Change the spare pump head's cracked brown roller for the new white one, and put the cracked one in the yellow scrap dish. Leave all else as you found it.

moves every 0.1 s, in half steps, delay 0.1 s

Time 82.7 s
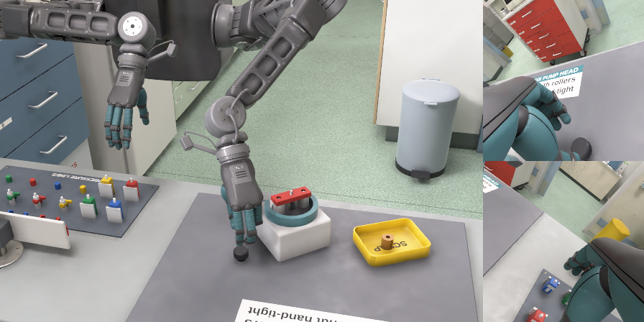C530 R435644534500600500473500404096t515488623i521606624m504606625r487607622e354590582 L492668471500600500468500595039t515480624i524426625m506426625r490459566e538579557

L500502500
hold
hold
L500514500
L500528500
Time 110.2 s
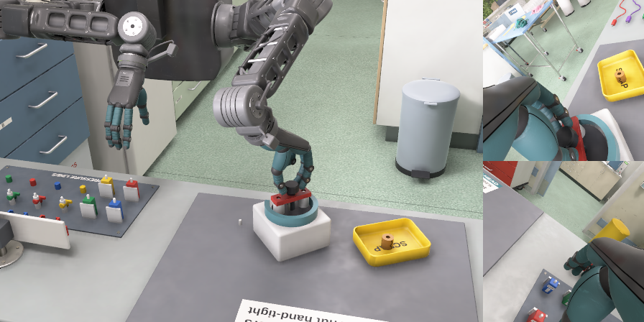C530 R436644534500600500473500404096t515488623i521606624m504606625r487607622e354590582 L519651486500600499420500440026t515473624i524434626m506432626r490460566e529581552

Lt502479493i498511496m500513495r500500497
L498500500500530500500t503470488i498516494m499517493
L500500500500578500500t503468487i497517494m499518492r500500497
L500500500500614500500t503468487i497518494m499518492r500500497
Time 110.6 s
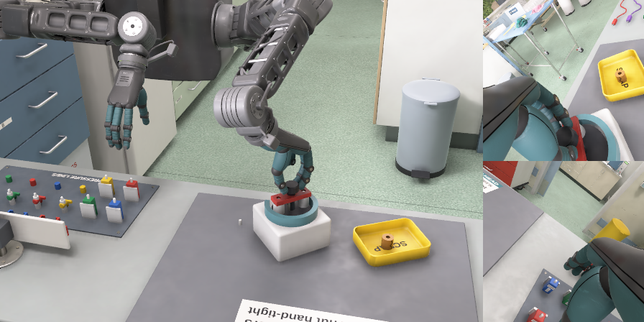C530 R435644534500600500473500404096t515488623i521606624m504606625r487607622e354590582 L519651486500600500416500445022t516471623i524435625m506434625r490460564e530580553

L502500500500626500500t503467486i497519493m500518492e579478557
L502500500500626500500t502469488i498517494m500516493r500500497
L500500500500626500500t501473490i498514495m500514494r500499497
L500502500500626500500t501478493i499511497m500511496
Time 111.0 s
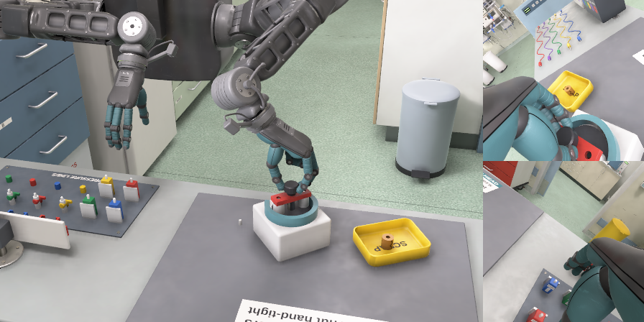C530 R435644534500600500473500404096t515488623i521606624m504606625r487607622e354590582 L518651486500600500407500536021t516472624i524436625m506435625r490460560e549576567

L500502500500626500500t500482495i499509498m500509497r500499497
L500502500500618500500t500485496i499507498m500508497
L500502498500608500500t499488496i499506498m500507497r500499498
L498502498500598500500t499491498i499504499m501505498
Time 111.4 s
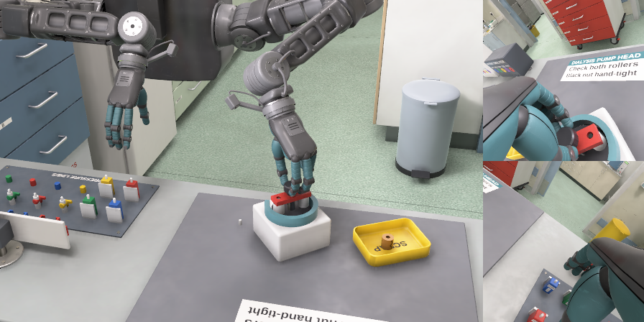C530 R436644534500600500473500404096t515488623i521606624m504606625r487607622e354590582 L519651486500600500457500590022t516472624i524436625m506435625r490459557e565584579

L498502498500590500500t499489497i499505499r500499499
L498502500500584500500t501482495i499507498m500508497r500499500
L500504500500582500500t503473491i499511496m500512495
L500504498500582500500
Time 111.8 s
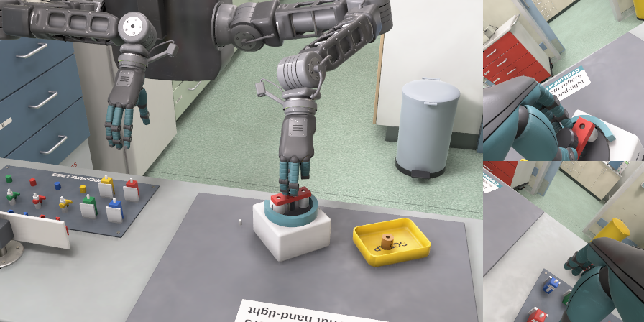C530 R436644534500600500473500404096t515488623i521606624m504606625r487607622e354590582 L519651486501600499527500596023t514474624i523437625m506435625r490457556e574599587

L500502498502582500500
L498502498502582500500i498510497r500500499
L498502498502586500500t502475492m499511496
L500502498500590502500t501476492i498509497m499510496
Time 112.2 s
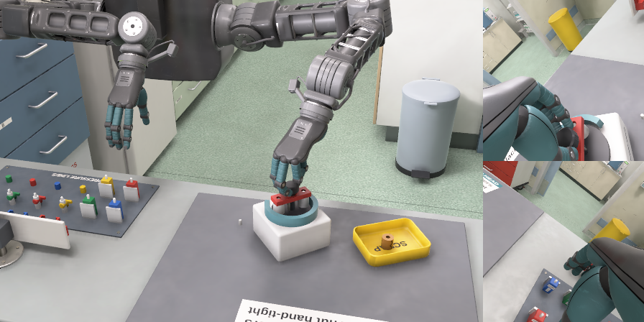C530 R436644534500600500473500404096t515488623i521606624m504606625r487607622e354590582 L519651486501600500570500572022t516474624i524437625m507436625r490457556e572598584

L498500498500596502500t500478494i498508498m499509497
L498500498500606500500t499480494m500508497
L499500496502616498500t498482495i498508498m500507497
L499500496502624500500t498485496i499508498
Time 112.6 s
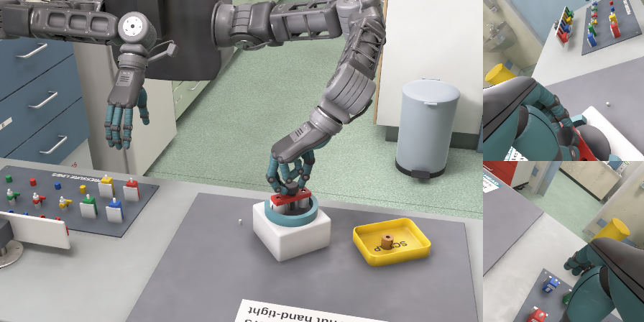C530 R436644534500600500473500404096t515488623i521606624m504606625r487607622e354590582 L519651486501600499599500514022t517472624i524435625m506436625r490457555e564594572

L497500496502620500500t498490497i499506498m500505498
L496500497502594500500t499497499i500502499m500502499
L494500497502554498500t500502500i499500500m500499500
L496500497500484498500t499504500i500498500m500498500
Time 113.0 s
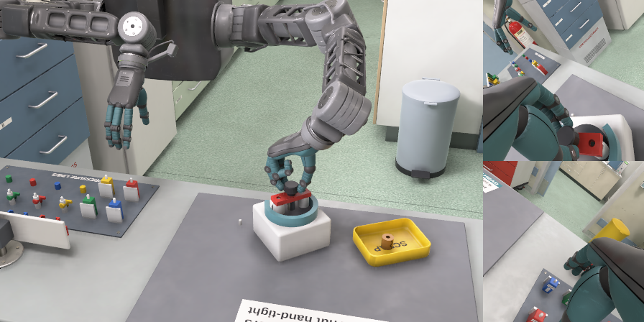C530 R435644534500600500473500404096t515488623i521606624m504606625r487607622e354590582 L519652486500600499580500440023t518472624i524434625m507434625r490457555e545594555

L498500500500422498500t499505500i499496500m500496500
L502500502502388500500t498506500i499494499m500494500r500502505
L499500504502382502500t498503500r500501505
L496502501502386502500i500497500r500501505
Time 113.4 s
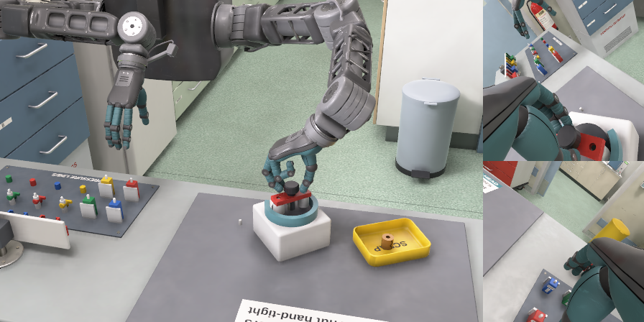C530 R436644534500600500473500404096t515488623i521606624m504606625r487607622e354590582 L519652486501600499599499483035t517478624i523429625m507429625r490458558e559594567

L496502501500390500500i500500501r500501506
L496500501500398500500
L498498502500408502500i500501500r500501504
L498500500500414502500r500500502e526504544
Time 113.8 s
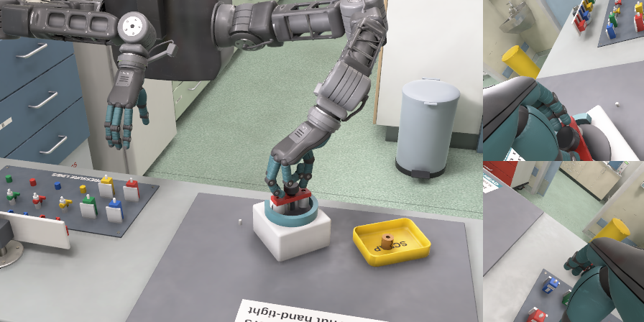C530 R435644534500600500473500404096t515488623i521606624m504606625r487607622e354590582 L519652486501600500588499548037t515479624i523427626m507428625r490460564e569596579

L498500498498418500500
L498498498498420500500e503472521
L500500500500420500500
L502500500500420500500e484452498
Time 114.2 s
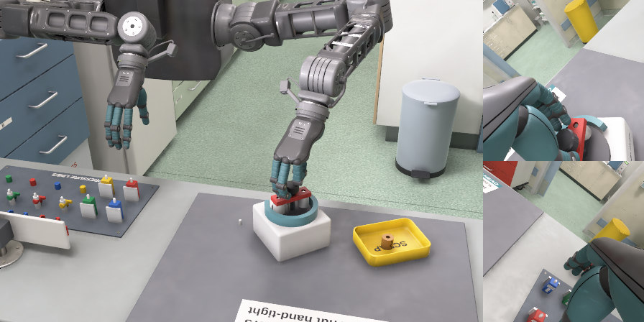C530 R435644534500600500473500404096t515488623i521606624m504606625r487607622e354590582 L518652486500600499541500591036t515479624i523428625m507428625r490460566e572592587

L502500500500418500500e484472486
L500500498500414500500e481488473
L500498498500404500500e470488456
L500498498498394500500
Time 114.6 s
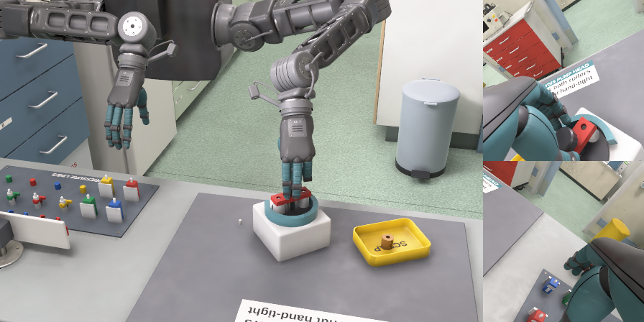C530 R435644534500600500473500404096t515488623i521606624m504606625r487607622e354590582 L519652486500600500484500599036t515479624i523428625m507428625r490460566e568588582

L500498498498386500500
L500498498498382500500
L500498500500380500500
L500498500500380500500
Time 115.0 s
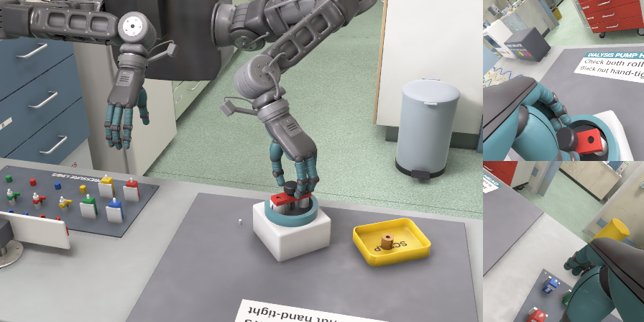C530 R435644534500600500473500404096t515488623i521606624m504606625r487607622e354590582 L519651486500600499418500557036t515479624i523428625m507428625r490460566e551577568

L500498500500382500500
L500500500500382500500t500496500i500505500m500505500
L498500500500382500500
L498500500500390500500i500505500m500505500
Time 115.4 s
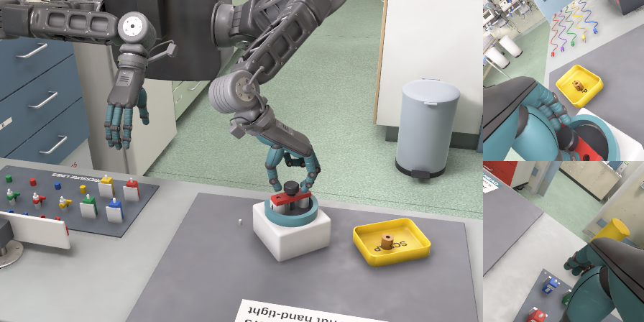C530 R435644534500600500473500404096t515488623i521606624m504606625r487607622e354590582 L519651486500600499401500488035t515478624i523429625m507428625r490460566e537576558

L498498498500430500500t499497501i500505500m500505500
L500500500500472500500t499497501i500501500m500501500
L500500500t500497500
Lt500497499i500504499m499504498
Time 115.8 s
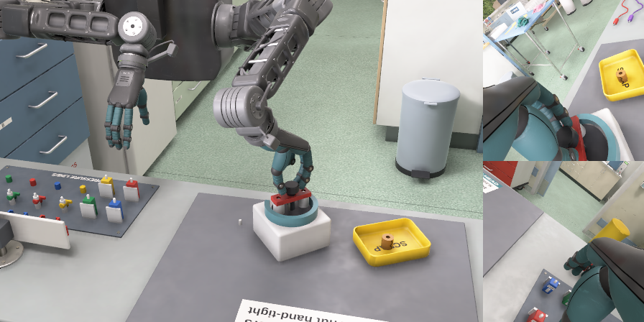C530 R436644534500600500473500404096t515488623i521606624m504606625r487607622e354590582 L518651486500600500420500439027t515474625i524433626m507432626r490460566e529581552

L500500498500508500500t501489496i499509498m499508497r500500498
L500500500500548500500t502480493i498514496m499513495r500500497e526488518
L500500500500590500500t503471488i497517494m499517493
L500500500500614500500t503469488i497518494m500517493r500500497
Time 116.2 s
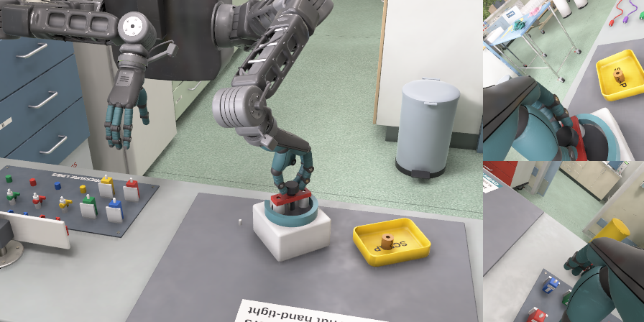C530 R435644534500600500473500404096t515488623i521606624m504606625r487607622e354591582 L518652486500600500410500457022t515471624i524434625m506434625r490460564e534579555

L500500498500620500500t503469487i498518494m500517493r500500497
L500500498500620500500m500516493
L500500498500620500500t503472489i498516495m500515494r500499497
L500500498500620502500t502476492i498513496m500512495
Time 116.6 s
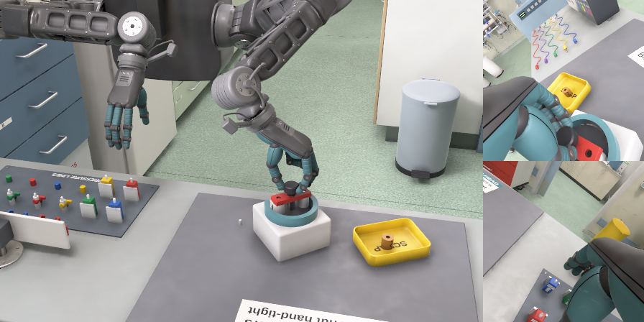C530 R435644534500600500473500404096t515488623i521606624m504606625r487607622e354590582 L518651486500600500408500539021t515471624i524436625m506435625r490460560e550577568

L500502498500618502500t502481494i498510497m500510497r500499497
L498502498500614500500t501485496i498508498m499508498r500499497
L498502498500608500500t501489497i499505498m500506498
L498502498500600500500t501491498i499504499m500504499r500499498
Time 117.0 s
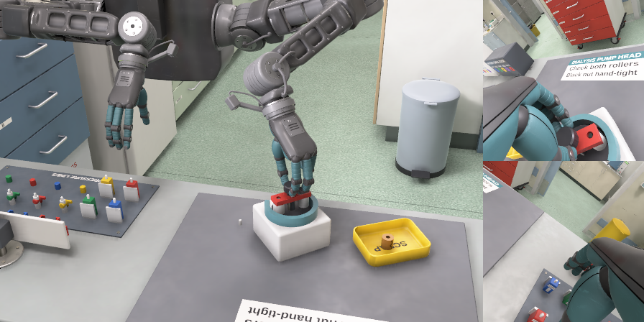C530 R436644534500600500473500404096t515488623i521606624m504606625r487607622e354590582 L519651486500600500456500590022t514472624i524436625m506435625r490458557e565585579

L498502500500592502500t501491498r500499499
L498502500500586502500t502487497i499505499m500505498r500499500
L498504498502584502500t503480495i499508498m500508497
L498502498502582500500t503479494
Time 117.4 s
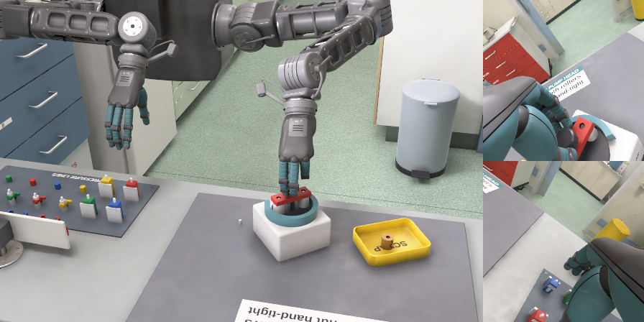C530 R436644534500600500473500404096t515488623i521606624m504606625r487607622e354590582 L519651486501600499521501598023t514474624i523436625m506435625r490457556e574599586

L498502498502582500500t503478494i499509498m500509497
L498502498502584502500t502479494m500508497
L498502498502586502500t501480495i499508498
L498502498502588502500t500483495i499506498m500505498
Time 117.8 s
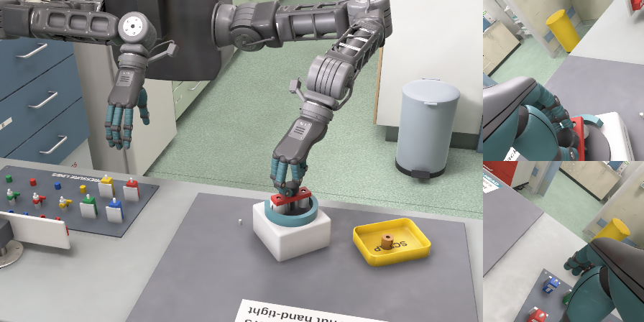C530 R436644534500600500473500404096t515488623i521606624m504606625r487607622e354590582 L519651486501600499571500570022t515474624i524437625m506436625r490457556e572598584

L498502498502596500500t500485496i499505498m500504498
L498500498502606500500t499488497i499504498m500503499
L498500498502614500500i499505498
L496500497502618500500t498483496i499509498m499506498
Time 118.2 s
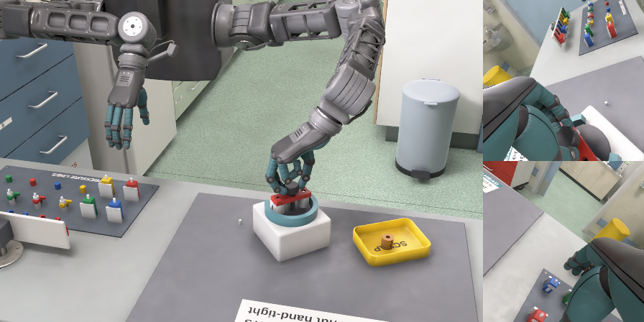C530 R435644534500600500473500404096t515488623i521606624m504606625r487607622e354590582 L519652486501600499600499501023t517473624i524435625m507435625r490457556e559593567

L496498497502620500500t498479494i498512497m499509497
L496498497502614500500t498479493m499510496
L494498497504576501500t497482494m500509496
Lt495486496i498511497m501507498
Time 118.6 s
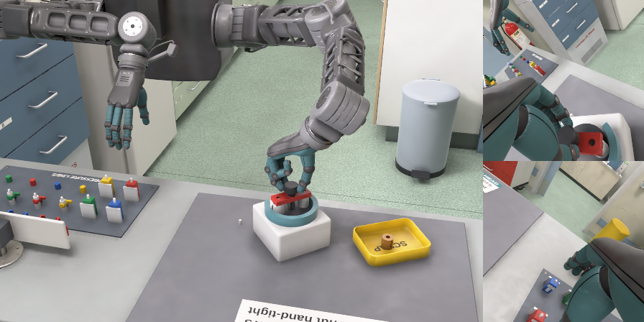C530 R435644534500600500473500404096t515488623i521606624m504606625r487607622e354590582 L519652486500600498571499430022t519471624i524434626m506436625r490457556e541595553

Lt492488496i499510497m501505498
Lt491490497i499509498m501504499
Lt493493498i499506498m500503499
L498498500500502500500t498497500i499502500m500501500
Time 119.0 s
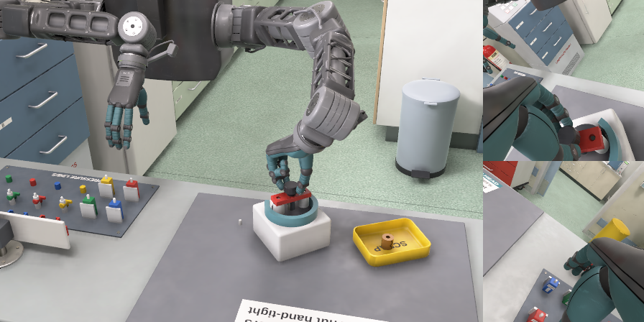C530 R435644534500600500473500404096t515488623i521606624m504606625r487607622e354590582 L519652486500600499567499426023t519472624i524434626m506436625r490457556e540595552

Lt501500500i500499500m500499500
Lt501502500i500497500m500497500
Lt501504500i500495500m500495500
Lt497507499i500493499m500492499r500502504
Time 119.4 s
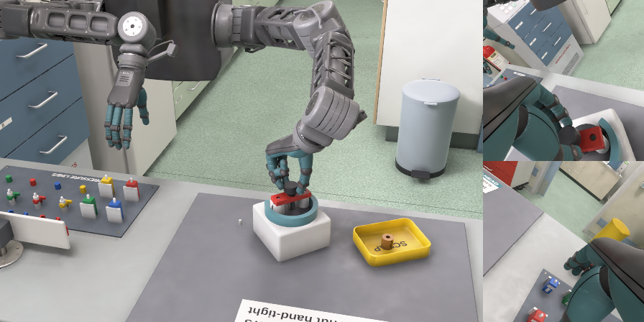C530 R435644534500600500473500404096t515488623i521606624m504606625r487607622e354590582 L519651486500600499567499425027t520474625i524431626m506433626r490457556e540595552

Lt496506500i500496500m500494500r500501505
Lt496503500r500501505
Lt497500500i500501500r500501505
L500498500r500501505
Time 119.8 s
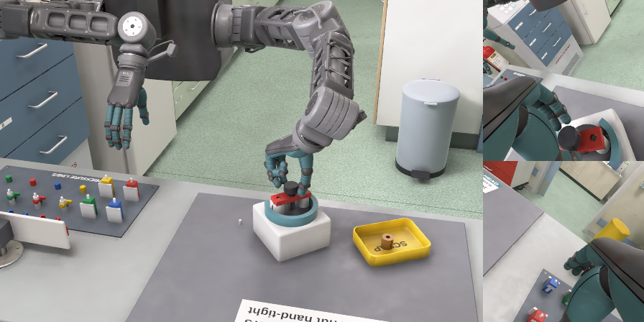C530 R435644534500600500473500404096t515488623i521606624m504606625r487607622e354590582 L518651486500600499566499425039t517480624i524426626m506427625r490458561e540595552

L500496500r500501504
L500486500
L500472500t500506500i500494500m500495500
L498456502500498500500t500516500i500483500m500484500e496476503
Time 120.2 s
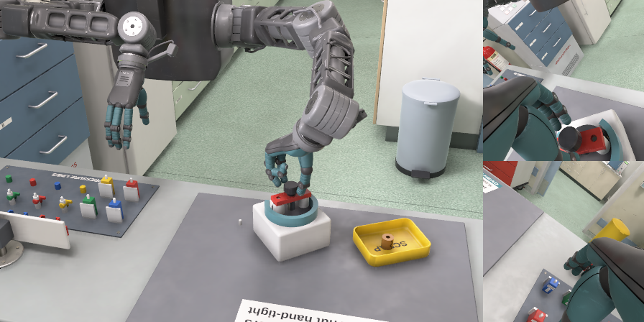C530 R435644534500600500473500404096t515488623i521606624m504606625r487607622e354590582 L518650486500600499566499425038t515479624i524427626m506427626r490459566e540594552

L497444506500492500500
L492432517500478500500t500511500
L488428529500464500500
L485430538500456500500
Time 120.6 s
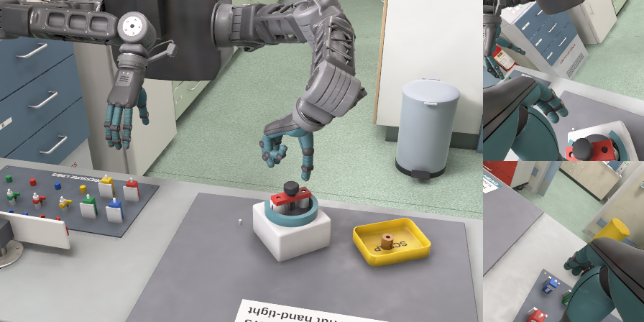C530 R435644534500600500473500404096t515488623i521606624m504606625r487607622e354590582 L518639487500600499571499430068t515494624i524411626m506412626r490459566e542589555

L485440538502454500500
L486452532502460502500
L486464526500466502500
L489476519500476502500
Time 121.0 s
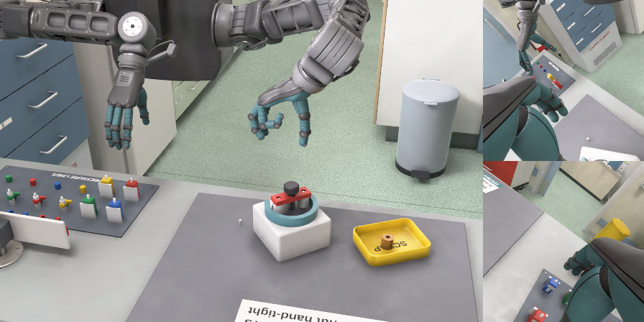C530 R435644534500600500473500404096t515488623i521606624m504606625r487607622e354590582 L514626495500600499590499457070t515496624i524410626m506411626r490459566e555584568

L494484513500484500500
hold
L500496502500498500500
L500500500
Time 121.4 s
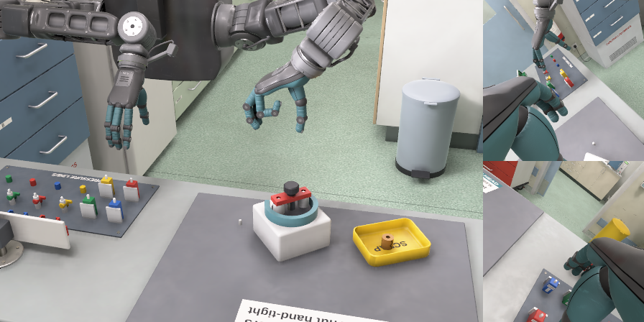C530 R435644534500600500473500404096t515488623i521606624m504606625r487607622e354590582 L513623497500600499594499466070t515496624i524410626m506411626r490459566e558584571

hold
hold
hold
hold
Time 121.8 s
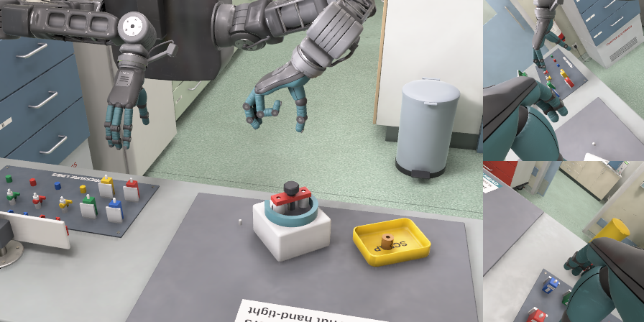C530 R435644534500600500473500404096t515488623i521606624m504606625r487607622e354590582 L513623497500600499594500466070t515496624i524410626m506411626r490459566e558584571

hold
hold
hold
hold
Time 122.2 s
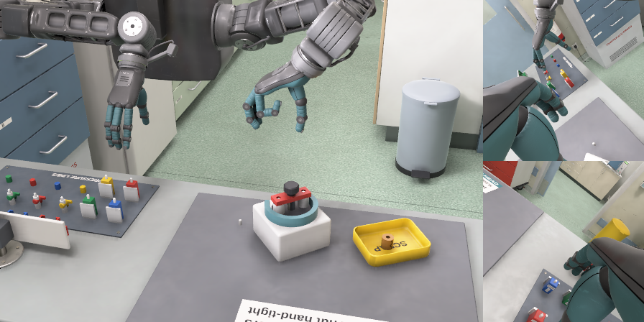C530 R435644534500600500473500404096t515488623i521606624m504606625r487607622e354590582 L513623497500600499594500466070t515496624i524410626m506411626r490459566e558584571

done
